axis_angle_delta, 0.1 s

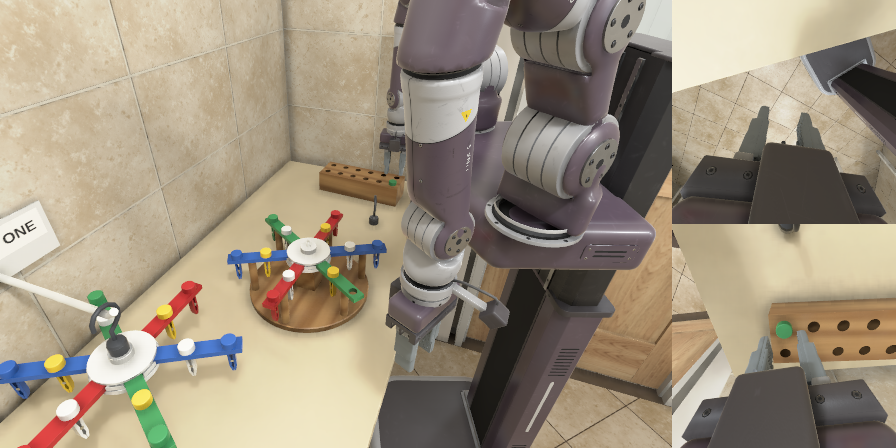R 163 -451 917, -1 1 -100, 97 -26 -1, 34. L 221 281 986, -1 -1 -100, -71 -70 1, 38. Base. Camera 337 657 1465, 0 -83 -56, -100 -1 1

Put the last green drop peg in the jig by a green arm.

right position: 0.0 0.0 -1.5; rotation: -0.94 0.32 -0.10 0.2
left position: 0.0 0.0 0.0
base: 0.0 0.0 0.0
